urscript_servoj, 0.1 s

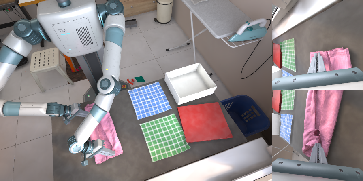R joints 63 49 -103 122 -109 39 -115, 410 -93 38, -6 57 -82, 9 -81 -57, 3. L joints 70 -14 -106 39 59 -91 64, 701 3 24, 19 55 -81, 9 -84 -54, 2. Torso joints 720. Base. Camera 948 153 1048, -53 9 -85, 28 96 -7
servoj([1.1039, 0.8608, -1.7993, 2.1206, -1.9106, 0.6874, -2.0039]) # right
rq_move(249) # right
servoj([1.2205, -0.2468, -1.8583, 0.6768, 1.0223, -1.5895, 1.1126]) # left
rq_move(250) # left
set_torso([0.720])
set_base([0.000, 0.000, 0.0000])

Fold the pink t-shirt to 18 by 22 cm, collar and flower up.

servoj([1.1023, 0.8570, -1.7977, 2.1211, -1.9144, 0.6887, -1.9982]) # right
rq_move(251) # right
servoj([1.2229, -0.2371, -1.8576, 0.6948, 1.0216, -1.5943, 1.1193]) # left
rq_move(255) # left
set_base([0.000, 0.000, 0.0001])
